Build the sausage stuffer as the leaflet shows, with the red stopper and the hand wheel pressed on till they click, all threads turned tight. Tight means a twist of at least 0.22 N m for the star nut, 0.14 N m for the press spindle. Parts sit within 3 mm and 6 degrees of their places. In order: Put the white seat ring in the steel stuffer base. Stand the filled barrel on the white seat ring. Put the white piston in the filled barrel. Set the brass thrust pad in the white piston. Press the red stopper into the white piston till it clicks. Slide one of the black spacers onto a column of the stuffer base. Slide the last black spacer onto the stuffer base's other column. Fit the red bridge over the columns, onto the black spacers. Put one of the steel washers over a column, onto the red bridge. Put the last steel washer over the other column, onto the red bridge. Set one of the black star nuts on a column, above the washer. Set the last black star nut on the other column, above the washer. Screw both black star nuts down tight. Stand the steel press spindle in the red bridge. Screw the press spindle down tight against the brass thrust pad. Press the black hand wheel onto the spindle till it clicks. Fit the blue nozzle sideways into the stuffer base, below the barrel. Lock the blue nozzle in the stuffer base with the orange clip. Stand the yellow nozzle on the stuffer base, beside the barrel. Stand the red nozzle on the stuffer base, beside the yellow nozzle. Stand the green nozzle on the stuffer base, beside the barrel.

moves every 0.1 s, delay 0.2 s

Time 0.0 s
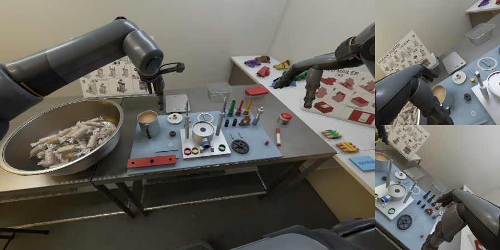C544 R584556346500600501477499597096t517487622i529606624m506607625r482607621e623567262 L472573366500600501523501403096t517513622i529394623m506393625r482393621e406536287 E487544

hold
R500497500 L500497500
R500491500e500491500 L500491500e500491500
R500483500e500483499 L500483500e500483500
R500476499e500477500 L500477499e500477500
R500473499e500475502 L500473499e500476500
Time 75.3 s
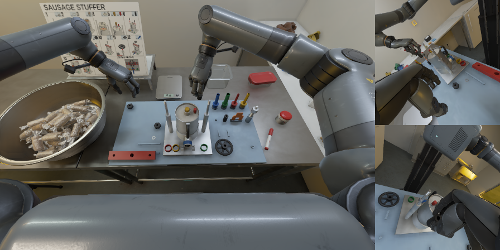C558 R510598353499600501452500412012t517531623i525560625m506560624r486542556e578545312 L434604356500600500401500516050t517487624i527420625m506420624r487460566e385540282 E500558

R462474481
R459480478
R459489476e479492505
R461495478500500500500
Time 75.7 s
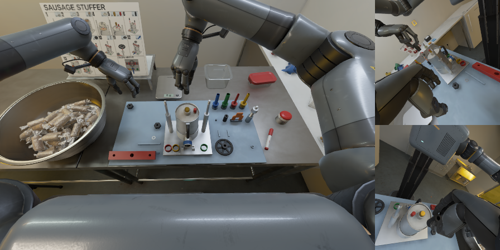C558 R494585345499600501452500412012t517531623i525560625m506560624r486542556e571541314 L434604356500600500401500516050t517487624i527420625m506420624r487460566e385540282 E500558

R470501483
R480505488
R491505494
hold
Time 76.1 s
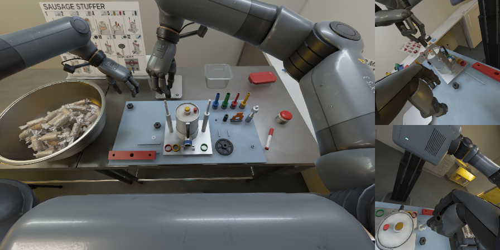C558 R480582336500600501452500412012t517531623i525560625m506560624r486542556e564539315 L434603356500600500401500516050t517487624i527420625m506420624r487460566e385540282 E500558

hold
hold
hold
R500501500499500500500
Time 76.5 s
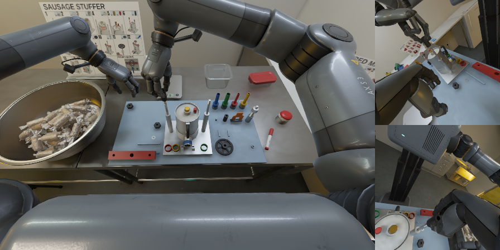C558 R478583335499600501452500412012t517531623i525560625m506560624r486542556e563539315 L434603356500600500401500516050t517487624i527420625m506420624r487460566e384540281 E500558

R501503501
R501504501499500501500
R501505501
R501505500
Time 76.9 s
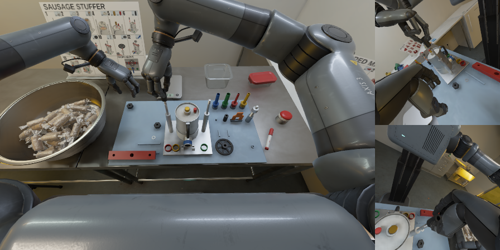C558 R478584336499600500452499412012t517531623i525560625m506560624r486542556e563540315 L434604356500600500401500516050t517487624i527420625m506420624r487460566e385540282 E500558

R500504500
R500503499
R500503499
R500504500
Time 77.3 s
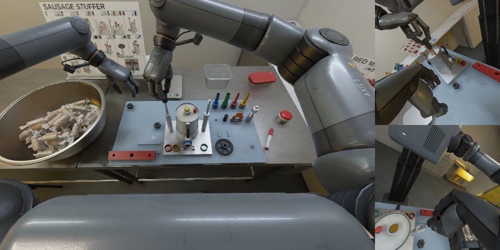C558 R479586336498600499452499412012t517531623i525560625m506560624r486542556e564541315 L434604356500600500401500516050t517487624i527420625m506420624r487460566e385540281 E500558

R500505500
R500504500
R500502500
R500501500
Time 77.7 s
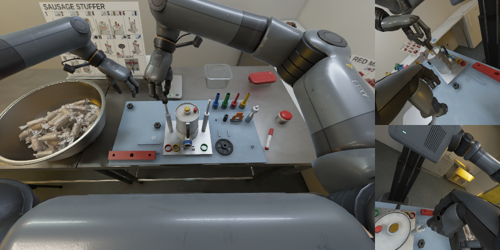C558 R478588336498600499452499412012t517531623i525560625m506560624r486542556e564542315 L434604356500600500401500516050t517487624i527420625m506420624r487460566e385540282 E500558

hold
hold
hold
R500507499
R500515499
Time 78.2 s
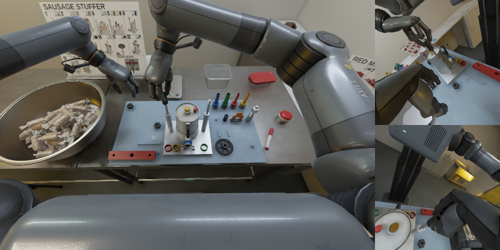C558 R478589336498600499452499412012t517531623i525560625m506560624r486542556e564542315 L434604356500600500401500516050t517487624i527420625m506420624r487460566e385540282 E500558

R500521500e500508500
R500524500e499507500
R501526500
R501526500t500510497i500494498m500495498
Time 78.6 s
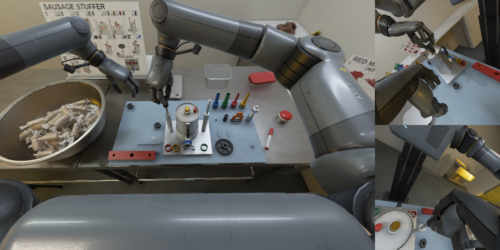C558 R478596336498600499452499412012t517531623i525560625m506560624r486542556e563546315 L434604356500600500401500516050t517487624i527420625m506420624r487460566e385540282 E500558

R500522500t500503499i500498499m500498499
R500516500t500499500i500501500m500501500
R500509499t500499500i500502500
Rt500499500i500502500m500502500
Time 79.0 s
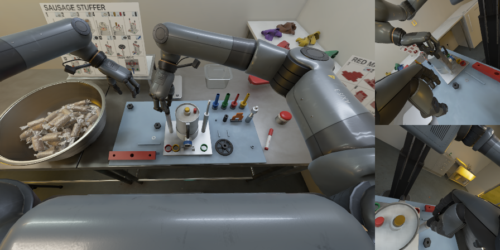C558 R478606336498600499452499412014t516530623i525560624m506561624r486542556e563551315 L434604356500600500401500516050t517487624i527420625m506420624r487460566e385540282 E500558

Rt500498500i500502500m500502500
Rt500494500i501507500m500507500r500499502
Rt500493500i501509500m500508500r500499505
Rt500496500i501507500m500506500r500499505
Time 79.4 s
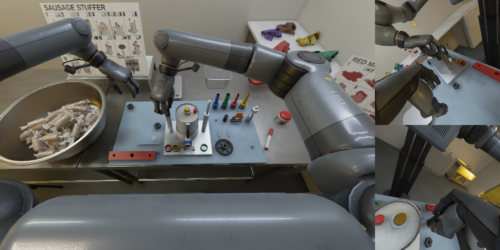C558 R478608336498600499452499412019t516528623i525563625m506563624r486542556e563552315 L434604356500600500401500516050t517487624i527420625m506420624r487460566e385540282 E500558

Ri500503500r500499506
Rr500499505
R500499500r500499504
R500497500r500500503
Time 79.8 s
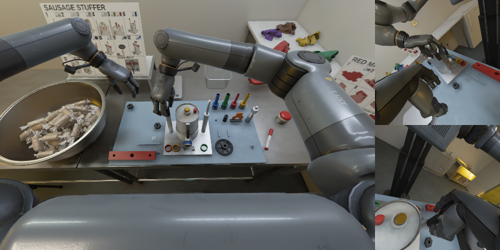C558 R478608336498600499452499412031t516523623i526571625m506570624r487541563e563551315 L434604356500600500401500516050t517487624i527420625m506420624r487460566e385540282 E500558

R500488500
R500478500
R500469500e501482501
R502465500t501499500i500501500m500502500
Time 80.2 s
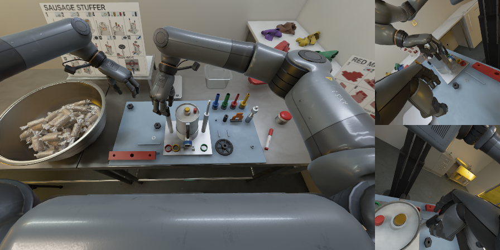C558 R478604336498600500452499412031t516523623i526571625m506571624r487540567e563550315 L434604356500600500401500516050t517487624i527420625m506420624r487460566e385540282 E500558

R508468503
R516475507500501499500i500501500m500501500
R528489514
R540502519500502500500
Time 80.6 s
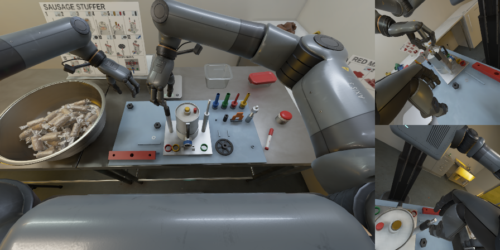C558 R481590337498600500452499412033t517522623i526571625m506572624r487540567e566542315 L434604356500600500401500516050t517487624i527420625m506420624r487460566e385540282 E500558

R545513522e525504495
R545519522500502500500e523504494
R543523521500502499500
R542525521500502499500
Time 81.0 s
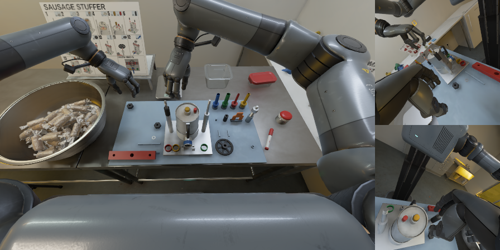C558 R497592345498600500450499414033t517522623i526572625m506572624r487540567e576544313 L434604356500600500401500516050t517487624i527420625m506420624r487460566e384540282 E500558

R541526521500502499500
R540530519500502499500
R538534515500502500500e510512495
R536537511501502500500e511512494
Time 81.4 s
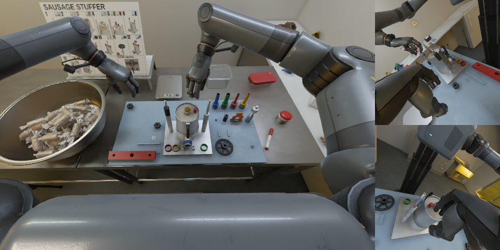C558 R515603354500600500447499415033t517522623i526572625m506572624r487540567e582549310 L434604356500600500401500516050t517487624i527420625m506420624r487460566e385540282 E500558

R536538506501502499500e513513492
R537539501501502499500e515515491
R537537499500502500500e514513491
R538537498500502500500e513512491
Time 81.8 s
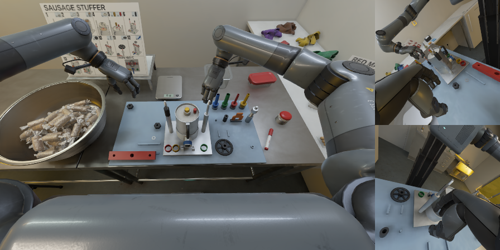C558 R531620358500600500444500417033t517522623i526572625m506572624r487540567e588555307 L434604356500600500401500516050t517487624i527420625m506420624r487460566e385540282 E500558

R537536497
R534535497501502499500
R525528498
R516520498
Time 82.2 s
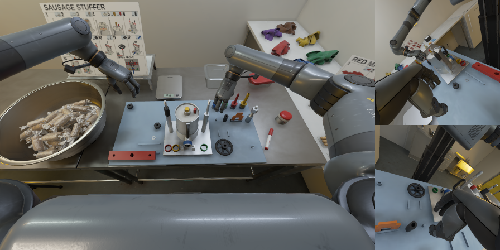C558 R547636357500600500443500418033t517522623i526572625m506572624r487540567e592561303 L434604356500600500401500516050t517487624i527420625m506420624r487460566e384540282 E500558

R508511499
hold
hold
hold
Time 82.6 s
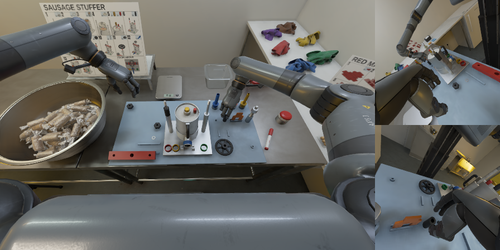C558 R554643357500600501442501419033t517522623i526572625m506572624r487540567e593563302 L434604356500600500401500516050t517487624i527420625m506420624r487460566e385540282 E500558

R499507500
R499514499500501500500t500502500i500497500m500498500
R499516499t500504500i500495500m500495500
R500514500
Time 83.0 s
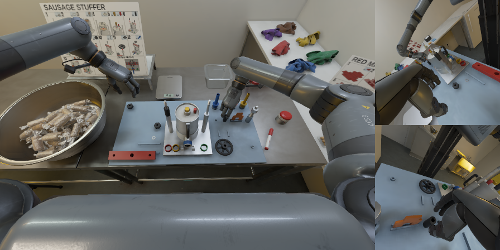C558 R553645357501600501441501419033t517522623i526572625m506572624r487540567e592565303 L434604356500600500401500516050t517487624i527420625m506420624r487460566e385540282 E500558

R500509499t500503500i500495500m500495500
Rt500503500i500495500m500495500
R500500500500500501500i500495500m500495500
Rt500503500i500495500m500495500
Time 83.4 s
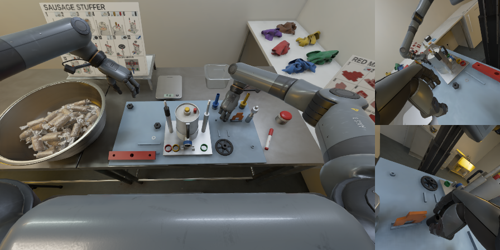C558 R553650356501600501441501419023t517526623i525566625m506566624r487540567e591567302 L434604356500600500401500516050t517487624i527420625m506420624r487460566e385540281 E500558

Rt500503500i500495500m500495500
Rt500503500m500495500
Rt500499500i500498499m500499500
Rt500505499i500496499m500498499r500500499
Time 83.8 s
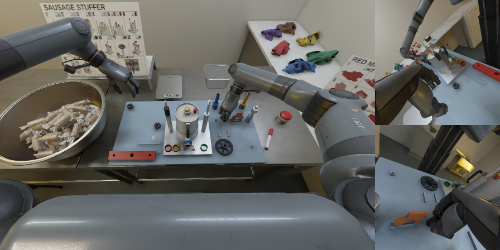C558 R553650356500600500441500419016t517528623i525561625m506561625r487540567e591567303 L434604356500600500401500516050t517487624i527420625m506420624r487460566e385540282 E500558

Rt501512497i499494498m500496498r500500497
Rt501516496i499492498m500494497
R500498500i499492497r500500497 L500501499
R500491500t501515496i499490497m500492497r500500497e503492501 L500504494500503501500
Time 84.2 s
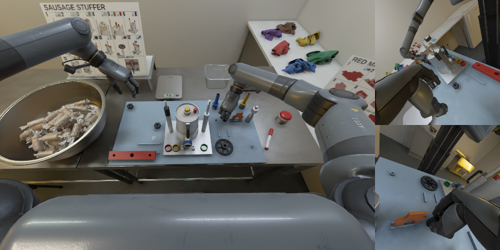C558 R553650356500600500441500419014t517529623i525560625m506560625r487540565e591567303 L434604356500600500401500516050t517487624i527420625m506420624r487460566e385540282 E500558

R500481500r500500497 L500508489501508502500
R499471499r500500497 L500513482501513503500
R497464497i499491497m500493497r500500497 L499517477501517503500
R492457493 L499518474501519503500
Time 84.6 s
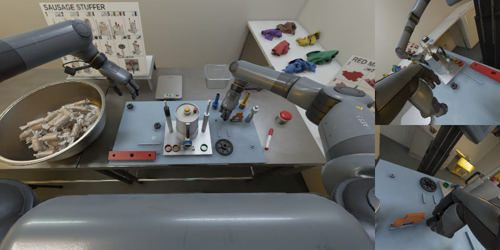C558 R553645356500600501441500419013t517529623i525559625m506559625r487541561e594563302 L434607353498600501403498523050t517487624i527420625m506420624r487460566e384540281 E500558

R488451489t502515496r500501498e515476494 L499519474501519504500
R486448488e512473496 L499519473502519504500
R486448489 L500519473502519503500
R488449492499500500500r500501499 L500519473502519503500
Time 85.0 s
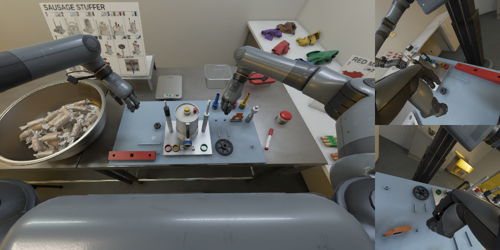C558 R550628354500600501441501419013t517529623i525559625m506559625r487541558e598556300 L434614344494600503411493546050t517487624i527420625m506420624r487460566e383542279 E500558

R489447494 L500519474502519503500e497498494
R487448494 L500519474503519503500
R484450492 L501519474503519503500
R477455488 L500520473503519503500
